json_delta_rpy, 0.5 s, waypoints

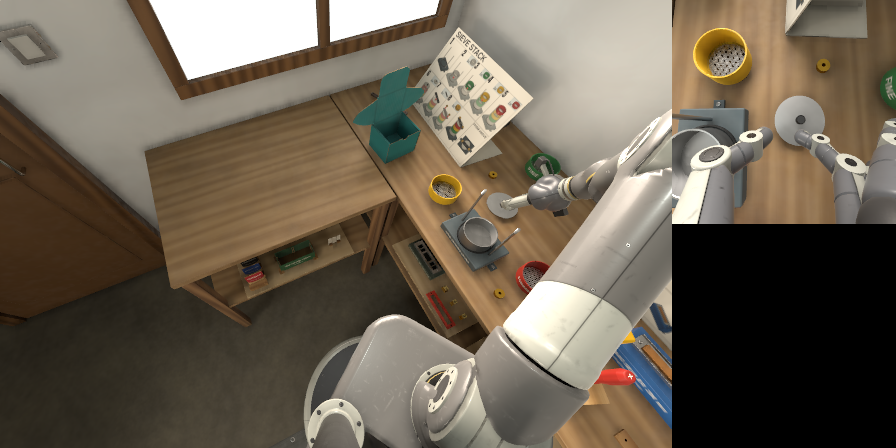R 716 -34 97, 24 36 -90, 79 -62 -3, 28, tips 0 -27 176, 30 125 157, 0 25 178, -30 122 159. Base. Camera -4 189 875, 41 24 -88, 51 -86 0

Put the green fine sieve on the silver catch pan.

{"arm": {"position": {"x": 73.6, "y": -32.8, "z": 0.6}, "rotation": {"roll": -3.7, "pitch": 2.0, "yaw": -21.2}, "thumb": {"thumb_x": 0.0, "thumb_y": 0.3, "thumb_z": -0.3}, "index": {"index_x": 0.0, "index_y": -0.1, "index_z": 0.2}, "middle": {"middle_x": 0.0, "middle_y": 0.7, "middle_z": -0.2}, "ring": {"ring_x": 0.0, "ring_y": 3.5, "ring_z": -3.4}}, "base": {"forward": 0.1, "left": 0.0, "turn_left": 0.0}}
